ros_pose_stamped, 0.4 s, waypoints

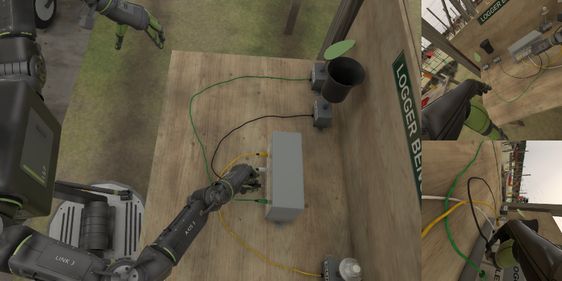R 671 -61 66, 73 -13 -67, 20 98 3, 1, tips 15 36 123, 16 60 125, 7 45 62, -10 43 56, -22 42 51. L 361 272 345, 0 0 -100, -100 0 0, 96, tips 15 12 123, 21 -106 124, 4 -106 125, -13 -107 122, -28 -104 102. Base. Camera 498 -407 1074, 4 45 -89, 100 -8 1
right_pose: {position: {x: 0.6709, y: -0.0611, z: 0.0659}, orientation: {x: 0.098, y: 0.908, z: -0.029, w: 0.407}}
right_gripper: {position: 0.0009}
right_thumb: {thumb_x: 0.0148, thumb_y: 0.0362, thumb_z: 0.1232}
right_index: {index_x: 0.0157, index_y: 0.0595, index_z: 0.1247}
right_middle: {middle_x: 0.0066, middle_y: 0.0448, middle_z: 0.0624}
right_ring: {ring_x: -0.0102, ring_y: 0.0427, ring_z: 0.0558}
right_little: {little_x: -0.0221, little_y: 0.0423, little_z: 0.0506}
left_pose: {position: {x: 0.3613, y: 0.2716, z: 0.3452}, orientation: {x: 0.708, y: -0.707, z: 0.000, w: 0.001}}
left_gripper: {position: 0.0960}
left_thumb: {thumb_x: 0.0150, thumb_y: 0.0120, thumb_z: 0.1231}
left_index: {index_x: 0.0211, index_y: -0.1056, index_z: 0.1242}
left_middle: {middle_x: 0.0040, middle_y: -0.1062, middle_z: 0.1253}
left_ring: {ring_x: -0.0126, ring_y: -0.1069, ring_z: 0.1215}
left_little: {little_x: -0.0282, little_y: -0.1044, little_z: 0.1022}
base: {forward: 0.0000, left: 0.0000, turn_left: 0.000}

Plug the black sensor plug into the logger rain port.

right_pose: {position: {x: 0.6805, y: -0.0596, z: 0.0657}, orientation: {x: 0.102, y: 0.908, z: -0.031, w: 0.406}}
right_gripper: {position: 0.0000}
right_thumb: {thumb_x: 0.0159, thumb_y: 0.0413, thumb_z: 0.1216}
right_index: {index_x: 0.0168, index_y: 0.0533, index_z: 0.1224}
right_middle: {middle_x: 0.0066, middle_y: 0.0449, middle_z: 0.0624}
right_ring: {ring_x: -0.0105, ring_y: 0.0421, ring_z: 0.0564}
right_little: {little_x: -0.0215, little_y: 0.0419, little_z: 0.0507}
left_pose: {position: {x: 0.3615, y: 0.2719, z: 0.3451}, orientation: {x: 0.708, y: -0.707, z: 0.000, w: 0.002}}
